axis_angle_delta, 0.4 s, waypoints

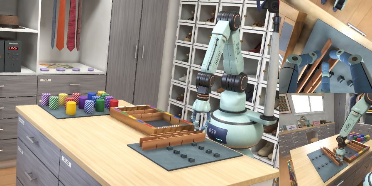R 322 84 71, 0 0 -100, 4 100 0, 22, tips 0 -19 146, 16 10 146, -16 9 147. Base. Camera 1700 1334 601, -60 -77 -20, -80 59 10

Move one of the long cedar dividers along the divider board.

position: -0.1 -0.2 -3.0; gripper: 2.2; thumb: 0.0 0.0 0.1; index: 0.0 0.0 0.0; middle: 0.0 0.0 0.0
base: 0.0 0.0 0.0
